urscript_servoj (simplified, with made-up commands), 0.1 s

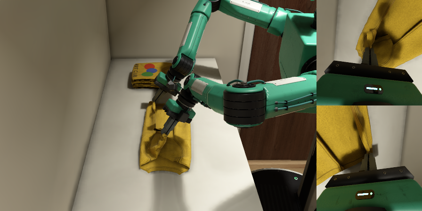R joints 106 16 -125 99 -119 54 5, 669 -37 42, 56 4 -83, 83 5 56, 3. L joints 106 43 -119 119 -124 78 21, 596 243 79, 50 26 -82, -73 -39 -57, 3. Torso joints 554. Base. Camera 492 1264 862, 11 -83 -54, -99 -12 -1
right: servoj([1.8471, 0.2818, -2.1855, 1.7328, -2.0763, 0.9366, 0.0931])
right: rq_move(248)
left: servoj([1.8458, 0.7526, -2.0815, 2.0756, -2.1557, 1.3597, 0.3686])
left: rq_move(248)
set_torso([0.554])
set_base([0.000, 0.000, 0.0000])

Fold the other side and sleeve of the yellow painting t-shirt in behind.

right: servoj([1.8398, 0.2830, -2.1927, 1.7617, -2.1529, 0.9533, 0.1570])
right: rq_move(244)
left: servoj([1.8238, 0.7306, -2.0945, 2.0972, -2.2051, 1.4110, 0.4591])
left: rq_move(243)
set_base([0.000, 0.000, -0.0005])
